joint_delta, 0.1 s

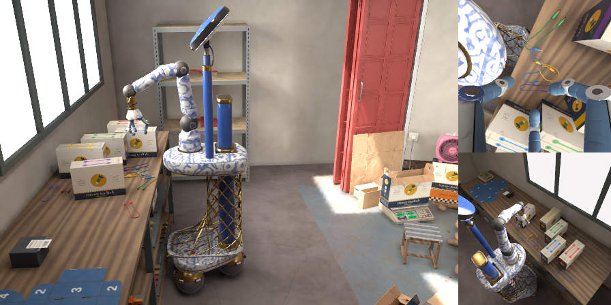R joints -27 0 -4 114 0 72 25, 357 129 282, -8 -4 -100, 100 -3 -8, 57, tips 0 -45 146, 28 16 135, -28 16 135. Torso joints 572. Base. Camera -38 2438 1039, -6 -93 -36, -100 6 -1

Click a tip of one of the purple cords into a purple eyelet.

R520539482533497431625481t500512488i491495498m509495498 B500500500
